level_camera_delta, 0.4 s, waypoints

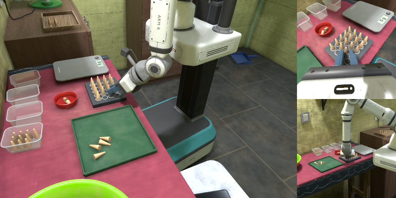R -115 469 643, -72 65 27, 35 0 94, 18. Base. Camera 506, 2 62 78, 100 -4 0

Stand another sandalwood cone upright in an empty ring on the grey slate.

R514488462468534505496 B500500500
